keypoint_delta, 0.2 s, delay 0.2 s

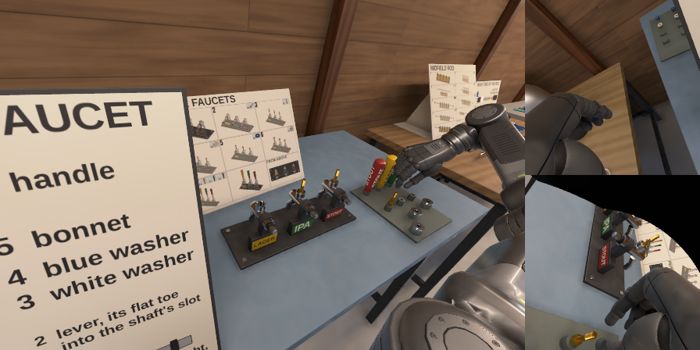R 422 335 497, -12 98 15, -97 -9 -21, 6, tips 15 32 125, 15 62 125, 7 44 74, -10 41 66, -22 40 60. L -387 204 -80, 0 100 0, 70 0 -71, 96, tips 15 12 123, 21 -106 124, 4 -106 125, -13 -107 122, -28 -104 102. Base. Head -45 29. Camera 442, 5 57 82, 100 -10 0

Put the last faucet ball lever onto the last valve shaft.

R498513501502499499502500499t500500500i500500500m500500500l500500500 L500500500 B500500500 E501500
